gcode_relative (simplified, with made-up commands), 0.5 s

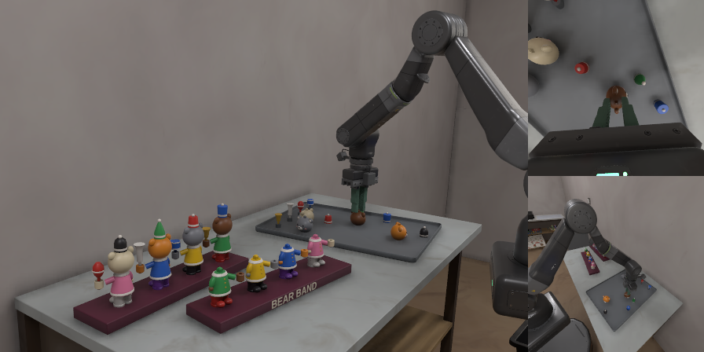R 537 -274 57, 0 0 -100, -50 -86 0, 20. Base. Camera 254 1192 458, 37 -91 -21, -93 -38 2

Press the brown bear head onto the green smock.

G91 G1 X-0.1 Y-0.7 Z0.0 A-0.5 B0.1 C0.0 S0.0
